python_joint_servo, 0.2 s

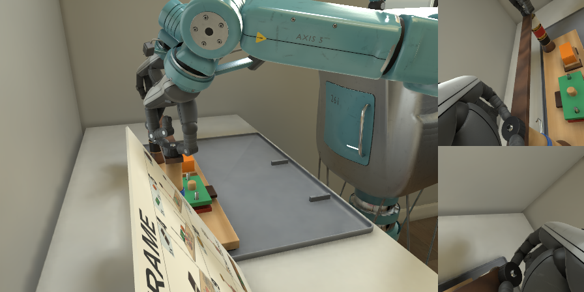R joints 118 2 -103 55 75 -102 108, 651 -107 187, 0 0 -100, 49 -87 0, 13, tips 16 27 107, 17 66 108, 6 45 63. L joints 110 41 -88 64 113 -67 -35, 652 234 190, 1 0 -100, -55 83 0, 13, tips 17 -27 107, 17 -66 108, 6 -45 63. Torso joints 210. Base. Camera 708 698 384, -26 -89 -37, -96 28 -1
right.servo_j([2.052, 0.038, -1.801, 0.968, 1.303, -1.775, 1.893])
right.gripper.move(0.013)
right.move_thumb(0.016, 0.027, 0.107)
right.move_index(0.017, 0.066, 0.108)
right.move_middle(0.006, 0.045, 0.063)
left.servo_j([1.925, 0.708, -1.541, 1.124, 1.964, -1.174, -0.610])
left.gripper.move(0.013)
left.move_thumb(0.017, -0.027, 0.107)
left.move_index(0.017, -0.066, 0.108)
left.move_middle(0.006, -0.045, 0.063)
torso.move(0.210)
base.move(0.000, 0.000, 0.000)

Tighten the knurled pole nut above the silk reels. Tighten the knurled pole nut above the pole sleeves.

right.servo_j([2.066, 0.138, -1.787, 1.145, 1.262, -1.678, 1.785])
right.gripper.move(0.014)
right.move_thumb(0.016, 0.025, 0.107)
right.move_index(0.018, 0.067, 0.108)
right.move_middle(0.006, 0.044, 0.063)
left.servo_j([1.965, 0.761, -1.603, 1.275, 1.825, -1.065, -0.276])
left.gripper.move(0.014)
left.move_thumb(0.017, -0.026, 0.107)
left.move_index(0.017, -0.067, 0.108)
left.move_middle(0.006, -0.044, 0.064)
